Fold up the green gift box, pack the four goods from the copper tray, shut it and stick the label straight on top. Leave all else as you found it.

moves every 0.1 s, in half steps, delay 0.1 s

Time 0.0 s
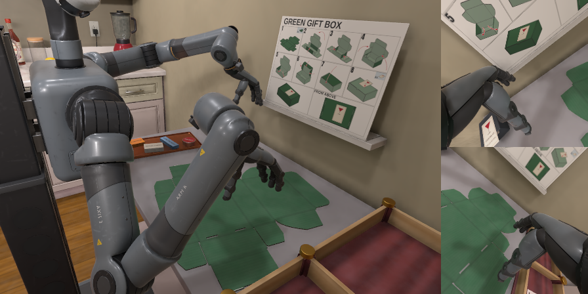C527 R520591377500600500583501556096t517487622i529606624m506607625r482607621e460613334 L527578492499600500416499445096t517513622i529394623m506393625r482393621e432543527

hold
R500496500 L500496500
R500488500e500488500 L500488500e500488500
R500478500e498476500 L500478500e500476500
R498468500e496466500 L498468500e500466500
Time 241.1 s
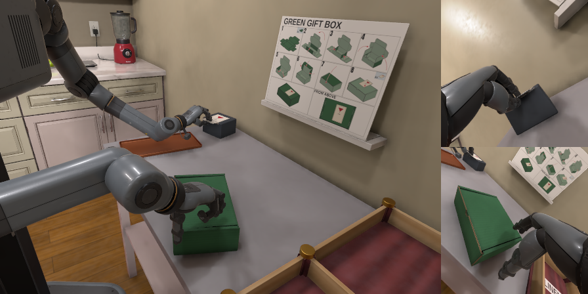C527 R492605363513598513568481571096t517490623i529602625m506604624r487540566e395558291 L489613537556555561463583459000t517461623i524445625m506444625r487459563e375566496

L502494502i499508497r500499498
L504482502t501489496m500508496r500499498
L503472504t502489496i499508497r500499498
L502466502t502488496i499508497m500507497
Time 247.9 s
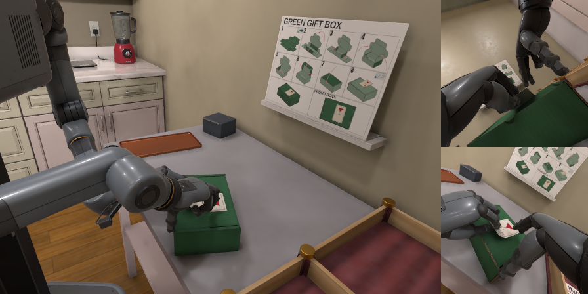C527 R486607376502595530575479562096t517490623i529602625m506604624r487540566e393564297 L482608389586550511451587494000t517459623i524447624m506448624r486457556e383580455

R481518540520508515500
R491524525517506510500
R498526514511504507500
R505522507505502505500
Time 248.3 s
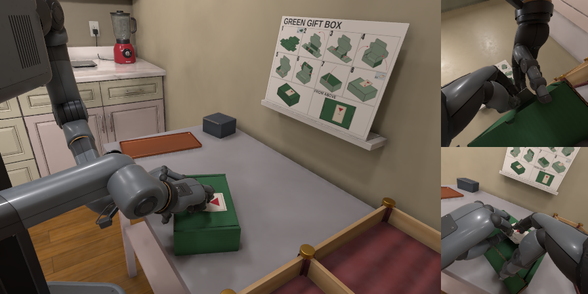C527 R483612382496591541580478556096t517490623i529602625m506604624r487540566e391567300 L482608389586550511451587494000t517459623i524447624m506448624r486457556e383580455

R506516503
R504510500
hold
R500506498
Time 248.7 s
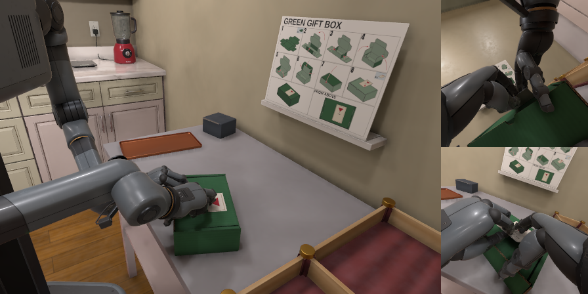C527 R484614383496590543580478555096t517490623i529602625m506604624r487540566e392567301 L482608389586549512451587494000t517459623i524447624m506447624r486457556e383580455

Rm500499501
Lt502488495i499509496m500505497
Lt501496499i500503499m500502499
Lt500501500i500499500m500499500
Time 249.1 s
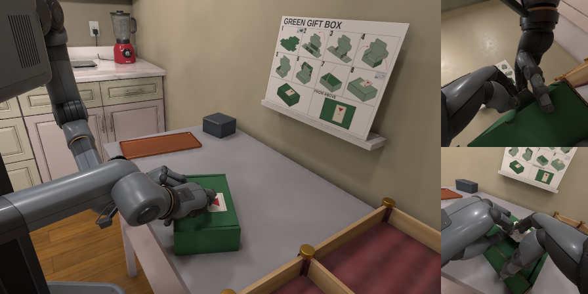C527 R484614383496590543580477555096t517490623i529602625m506604624r487540566e392567301 L482608389586549511451587494000t517459623i524447624m506447624r486457556e383580455

Rm500499501 Lt500501500i500499500m500499500
Lt500502500i500498500m500498500
L502500500t500502500i500497500m500497500
Lt500506500i501494500m500493500r500501502
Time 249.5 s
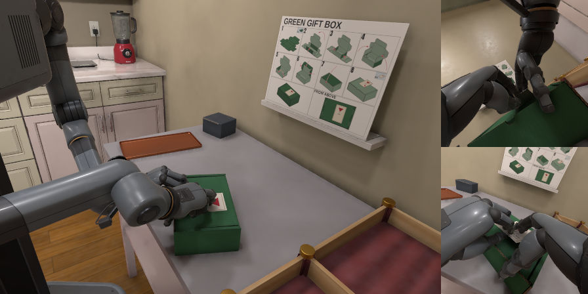C527 R484614383496590543580477555096t517490623i529602625m506605625r487540566e392567301 L482608389586549511451587494000t517461623i524445624m506446624r486457556e383580455

Lt500514500i501488500m500488500r500501505
Lt500517500i501489500m500489500r500503506
Lt500516500r500502506
Rm500498500 Lt500512500m500496501r500501505
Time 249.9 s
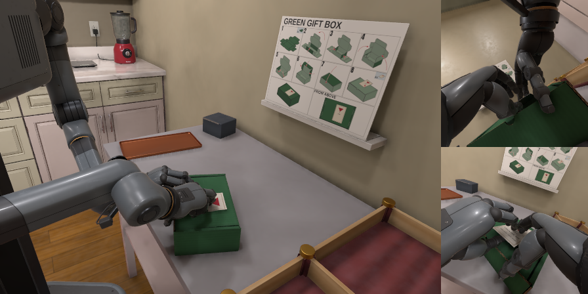C527 R484614383496590543580477555096t517490623i529602625m506604625r487540566e392567301 L483607389586549511451587494024t517474623i525433624m506433624r487460562e383580455

Lr500500504
L498506500500500502500t500510500i500499500
L500504500
L502500502500500500500
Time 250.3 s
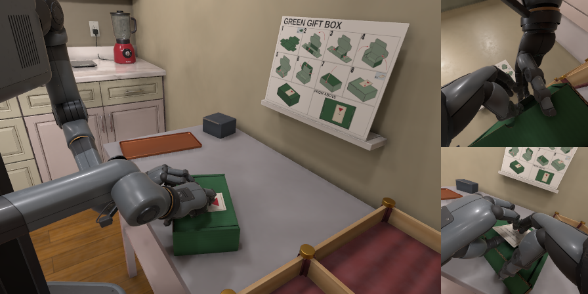C527 R484614383496590543580477555096t517490623i529602625m506603624r487540566e392567301 L483607389586550511451587493028t517476622i525432624m506431625r487460566e383580455

Rm500500501 L504498502496500498500t500509501
L504496502493500493500t499507501
L503494504489500491500t499505501
Ri500502499 L503494504487500490500t500502501
